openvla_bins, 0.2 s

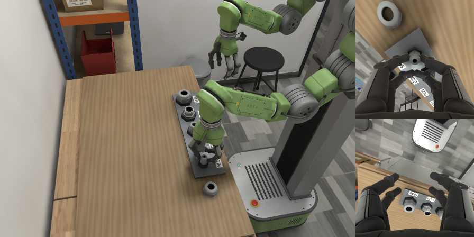R 179 -195 1159, -1 69 72, 56 60 -57, 65, tips 18 -40 147, 18 40 147, -18 40 147, -18 -40 147. L 93 118 960, -2 69 72, -92 -29 26, 16, tips 19 16 146, 18 -16 146, -18 -6 142, -18 6 142. Base. Camera 832, 1 -69 -72

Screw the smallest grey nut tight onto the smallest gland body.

128 128 128 128 128 128 131 128 128 128 128 128 128 128 128 128 128 128 128 128 127 127 128 128 128 7 128 141 133 128 109 135 128 120 132 128 136 132 128 128 128
